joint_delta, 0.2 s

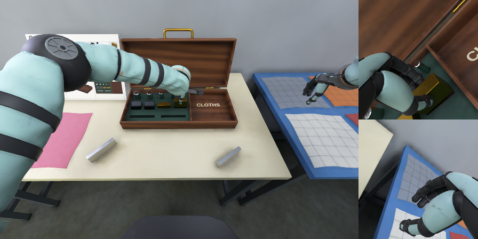R joints 88 100 -84 106 -125 64 -141, 518 -453 182, 1 0 -100, 94 -34 1, 32, tips 13 17 105, 18 62 105, 4 62 105. L joints 111 22 -115 72 89 -54 104, 622 -8 70, 1 -1 -100, -100 -3 -1, 14, tips 13 -25 104, 18 -51 105, 3 -51 106. Torso joints 237. Base. Head 0 43. Camera 146 -2 516, 63 0 -78, 0 -100 0

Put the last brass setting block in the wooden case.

R500500500501500500500501t500500500i500500500m500501500 L496511504508488517477486t504468485i499522490m501512494 B500500500
